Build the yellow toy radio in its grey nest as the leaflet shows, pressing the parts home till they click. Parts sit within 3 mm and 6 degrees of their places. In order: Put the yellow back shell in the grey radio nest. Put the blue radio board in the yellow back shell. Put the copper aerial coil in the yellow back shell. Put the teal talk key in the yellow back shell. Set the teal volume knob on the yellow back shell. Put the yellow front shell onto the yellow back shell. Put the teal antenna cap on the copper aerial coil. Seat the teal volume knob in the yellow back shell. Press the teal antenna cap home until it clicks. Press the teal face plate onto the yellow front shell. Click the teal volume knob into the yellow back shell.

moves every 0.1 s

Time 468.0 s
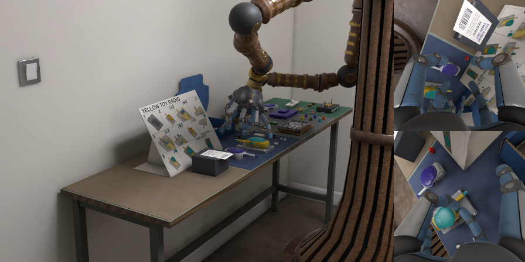C516 R552680849472584454544554572006t500488664i616500677m500513664r367500666e676617872 L540653791466594509428480433080t500550679i550500679m500450679r450500679e540535699

R500507500498500495500
R499508501498499494500
R500508501498499494500
R500507500499500496500
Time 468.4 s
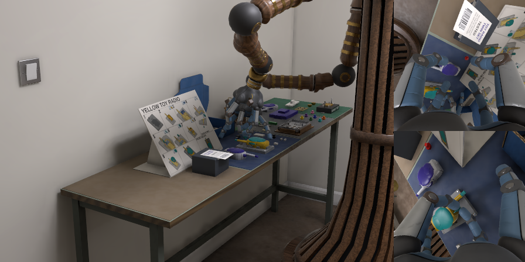C516 R551684849479585451548552570006t500488664i616500677m500513664r367500666e670616872 L540653791466594509428480433080t500550679i550500679m500450679r450500679e540535699

R502506500500500498500
R502504500
R501503500501500500500
R501502500
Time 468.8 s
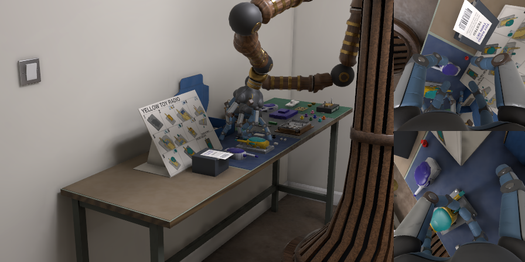C516 R552686849480586452549551571006t500488664i616500677m500513664r367500666e669616872 L540653791466594509428480433080t500550679i550500679m500450679r450500679e540535699

hold
hold
R502499500500500502500
R503499499500500504500
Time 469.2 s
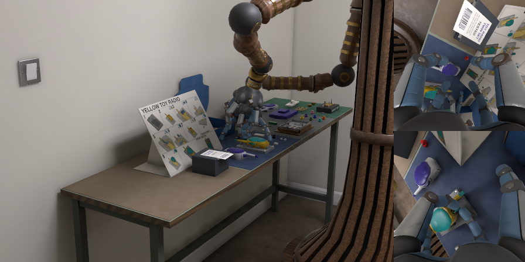C516 R552686849479585452548552571006t500488664i616500677m500513664r367500666e670616872 L540653791466594509428480433080t500550679i550500679m500450679r450500679e540535699

R504500498500500504500
R505500498500500504500
R504500499500500505500
R504500499500500504500
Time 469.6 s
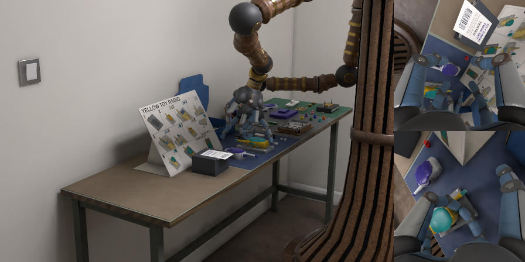C516 R553686848474584453545554571006t500488664i616500677m500513664r367500666e674616872 L540653791466594509428480433080t500550679i550500679m500450679r450500679e540535699

R504500499499500504500
R504499499499500503500
R503499499500500502500
R503500499
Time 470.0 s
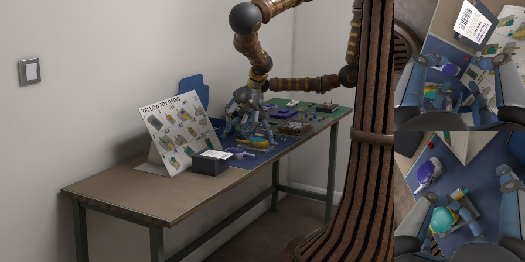C516 R554686847471583452543556571006t500488664i616500677m500513663r367500666e678617872 L540653791466594509428480433080t500550679i550500679m500450679r450500679e540535699

R502500500500500501500
hold
hold
hold
R501499501
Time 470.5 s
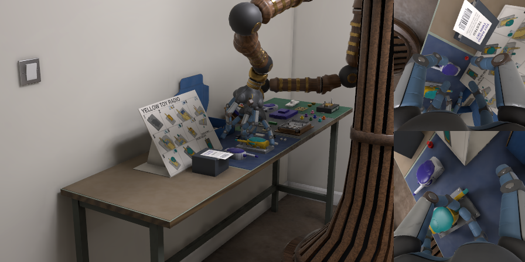C516 R554686848470583452542556571006t500488664i616500677m500513663r367500666e678617872 L540653791466594509428480433080t500550679i550500679m500450679r450500679e540535699

R500499501499500501500
hold
R502500501
hold
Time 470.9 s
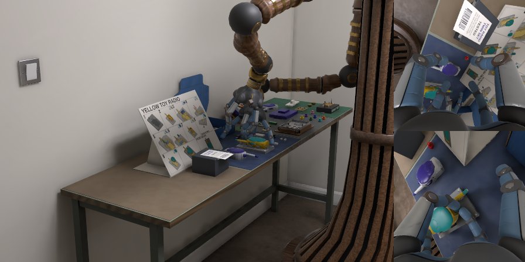C516 R554686848469582451542557570006t500488664i616500677m500513663r367500666e678617872 L540653791466594509428480433080t500550679i550500679m500450679r450500679e540535699

R502499500
R502499499
hold
R502499499
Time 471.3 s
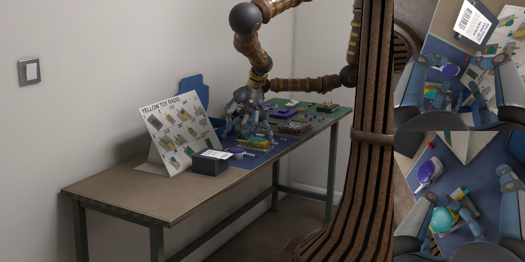C516 R554686848469582451542557570006t500488664i616500677m500513663r367500666e679617872 L540653791466594509428480433080t500550679i550500679m500450679r450500679e540535699

hold
hold
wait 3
R502499500
hold
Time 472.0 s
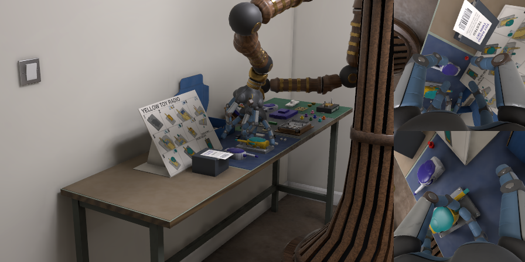C516 R554686847469582451542557570006t500488664i616500677m500513663r367500666e679617872 L540653791466594509428480433080t500550679i550500679m500450679r450500679e540535699

hold
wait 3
R502499500
hold
R502500499
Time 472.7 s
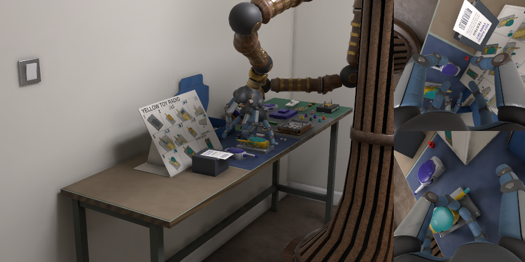C516 R554686847469582451542557570006t500488664i616500677m500513663r367500666e679617872 L540653791466594509428480433080t500550679i550500679m500450679r450500679e540535699

R502500499
R502500499499500500500
hold
hold
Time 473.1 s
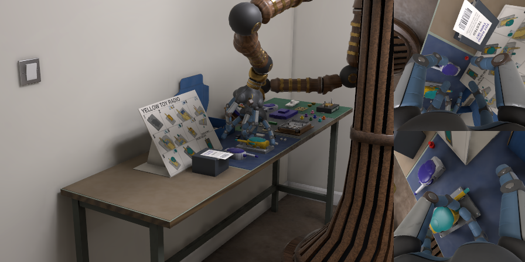C516 R554686847469581451542558570006t500488664i616500677m500513663r367500666e679617872 L540653791466594509428480433080t500550679i550500679m500450679r450500679e540535699

R502499500
R501500500
R501500500500500501500
hold
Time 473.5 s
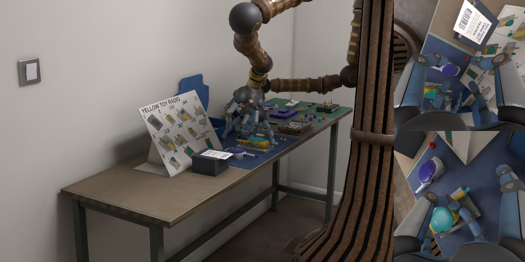C516 R554686847469581451542558570006t500487664i616500677m500513663r367500666e679617872 L540653791466594509428480433080t500550679i550500679m500450679r450500679e540535699

hold
R502500500499500500500
hold
hold
R502500500
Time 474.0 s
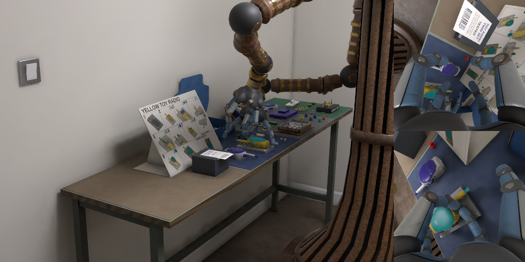C516 R555686847469581450542559569006t500487664i616500677m500513663r367500666e680617872 L540653791466594509428480433080t500550679i550500679m500450679r450500679e540535699

hold
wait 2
R502500499501500500500
hold
hold
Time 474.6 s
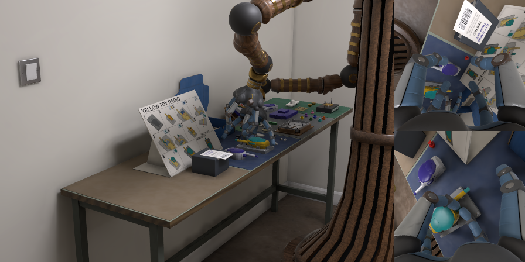C516 R555687847469582451542558570006t500487664i616500677m500513663r367500666e680617872 L540653791466594509428480433080t500550679i550500679m500450679r450500679e540535699

R502499499
hold
hold
hold
R503499499
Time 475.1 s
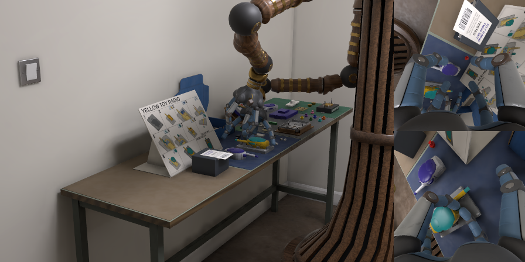C516 R555686847469582451542558570006t500488664i616500677m500513663r367500666e680617872 L540653791466594509428480433080t500550679i550500679m500450679r450500679e540535699

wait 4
R503500499
hold
hold
hold
R502500499
hold
R501499500
hold
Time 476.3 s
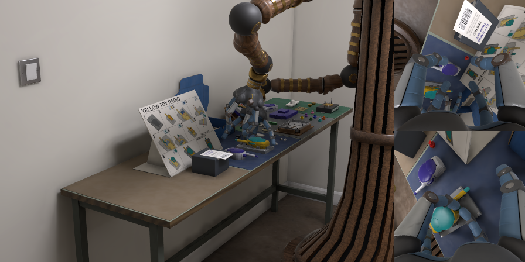C516 R555686847469581451542558570006t500488664i616500677m500513663r367500666e680617872 L540653791466594509428480433080t500550679i550500679m500450679r450500679e540535699

hold
hold
hold
R501500500
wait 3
Rt500505496m500492494r496500497
Rt500500501m500499500r500499500
Rt500499500m500501500r501500501
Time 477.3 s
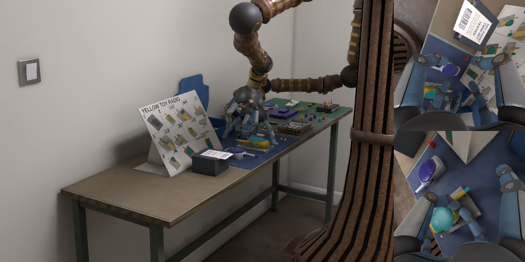C516 R555687847469582451542558570006t500487664i616500677m500513663r366500665e680617872 L540653791466594509428480433080t500550679i550500679m500450679r450500679e540535699

Rt500498500m500502500r502500501
Rt500497500m500503500
Rt500497500i502500499m500503500r499500500
Rm500504501
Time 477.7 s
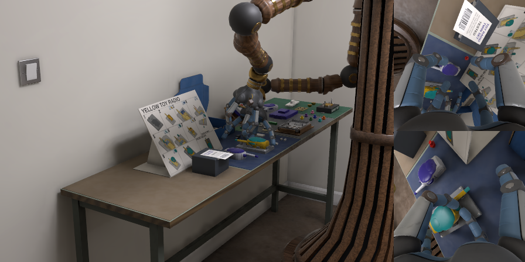C516 R555686847469582451542558570010t500485664i616500677m500514662r367500666e680617872 L540653791466594509428480433080t500550679i550500679m500450679r450500679e540535699

Rm500504501
hold
Rm500504502
Rm500504502
hold
Rm500505503
R501500501500500500500
R500500501501500499500
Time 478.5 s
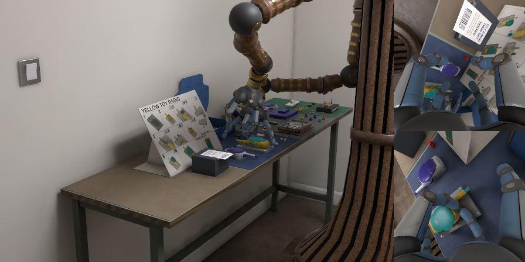C516 R555686847470582451542557570012t500484664i617500677m500516662r366500666e680617872 L540653791466594509428480433080t500550679i550500679m500450679r450500679e540535699

R500500500502500499500
R501499500504500498500
R501499500505500497500
R501500499505500497500
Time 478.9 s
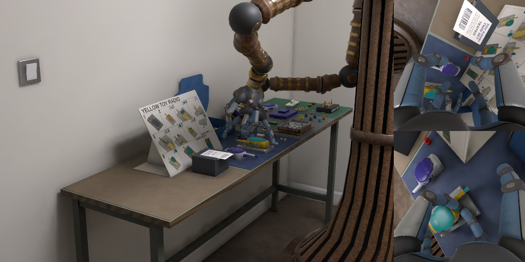C516 R555686847473586457544551574016t500484664i617500677m500519665r366500666e678617872 L540653791466594509428480433080t500550679i550500679m500450679r450500679e540535699

R501499498505500497500i508500496m500498499r497500498
R501499499505500497500t500500499i517500490m500497498r493500496
R501499500504500498500i517500490
R501499500502500499500i516500489m500498499r494500496
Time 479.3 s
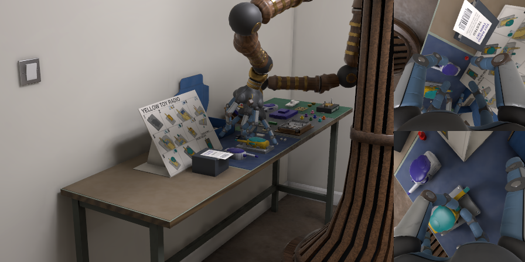C516 R555687847476589462546545577014t500484663i634500667m500517663r359500662e676617871 L540653791466594509428480433080t500550679i550500679m500450679r450500679e540535699

Ri512500491r495500496
Ri509500493
Ri506500495
hold
Rr499500499
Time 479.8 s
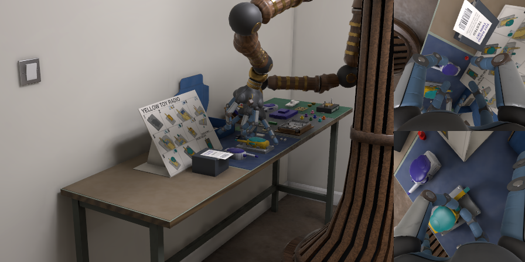C516 R555686847476590462546545577013t500484663i644500659m500516663r355500658e676617871 L540653791466594509428480433080t500550679i550500679m500450679r450500679e540535699

Ri502500498
hold
hold
Ri503500497
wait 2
Rt500505500i502500498m500495500
hold
Rt500505500m500495500
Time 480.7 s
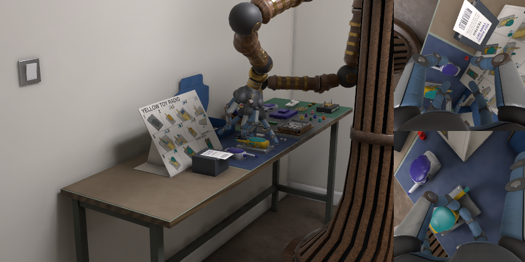C516 R555686847476590462546545577006t500488663i643500660m500513664r354500658e676617871 L540653791466594509428480433080t500550679i550500679m500450679r450500679e540535699

Rt500505500m500500499
Rt500503497i502500498m500493495r502500502
Rt500506494i499500501m500487490r507500506
Rt500509491i495500504m500481485r508500506
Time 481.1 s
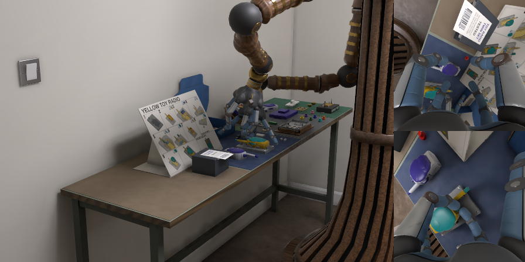C516 R555686847476590462546545577006t500488663i641500662m500514664r358500661e676617871 L540653791466594509428480433080t500550679i550500679m500450679r450500679e540535699

Ri492500506m500483486r508500506
Ri492500506m500482486r508500506
Ri492500506r508500505
Ri492500505r508500505
